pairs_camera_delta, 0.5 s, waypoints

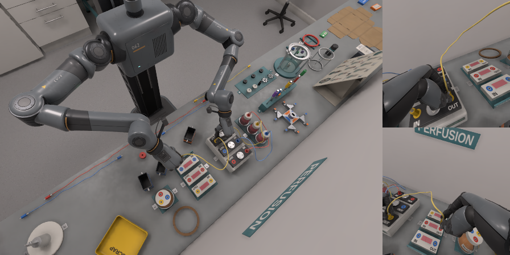R -47 125 756, 25 18 95, 61 74 -29, 0, tips 17 39 123, 24 58 127, 6 31 113, -14 43 56. L 138 58 948, -35 56 75, -61 -75 28, 0, tips 16 -37 123, 24 -56 127, 6 -41 120, -14 -43 56. Base. Camera 1780, 6 -40 -92

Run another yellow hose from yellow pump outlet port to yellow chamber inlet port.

R: position x=+0 y=+0 z=+0 thumb thumb_x=+8 thumb_y=+42 thumb_z=-26 index index_x=-3 index_y=-45 index_z=-26 middle middle_x=+0 middle_y=-3 middle_z=-3 ring ring_x=+0 ring_y=+0 ring_z=+0 | L: position x=-3 y=+6 z=+19 rotation rx=+0.1 ry=+0.0 rz=+0.0 thumb thumb_x=+13 thumb_y=-48 thumb_z=-31 index index_x=-3 index_y=+39 index_z=-22 middle middle_x=+0 middle_y=+14 middle_z=-11 ring ring_x=+0 ring_y=+0 ring_z=+0 | base forward=+0 left=+0 turn_left=+0.0
